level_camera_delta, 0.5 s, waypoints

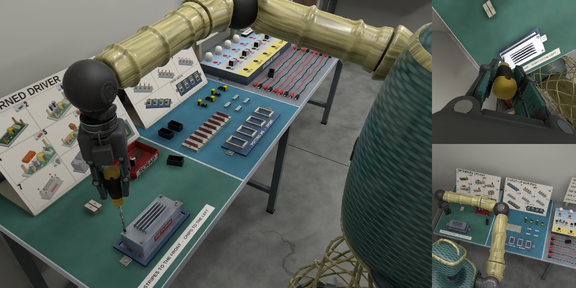R -200 510 498, 1 100 0, 98 -1 20, 31. Base. Camera 726, 2 62 78, 100 -3 0

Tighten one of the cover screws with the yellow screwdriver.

R499502499500618500495 B500500500
